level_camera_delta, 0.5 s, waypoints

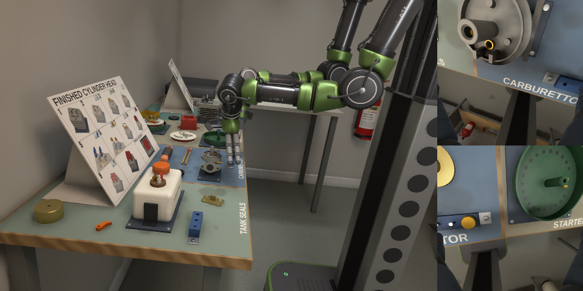R 94 374 1126, -11 96 24, -1 -24 97, 126, tips 0 -102 128, 12 102 129, -12 102 129. L 76 376 905, 11 96 -24, -1 25 97, 126, tips 0 104 126, 12 -103 129, -12 -103 128. Base. Camera 426, 3 34 94, 100 -9 0

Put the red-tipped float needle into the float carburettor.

R497492497518500480500t500499498i500500500m500500500 L503491503483500520500t500500500i500500500m500501500 B500500500
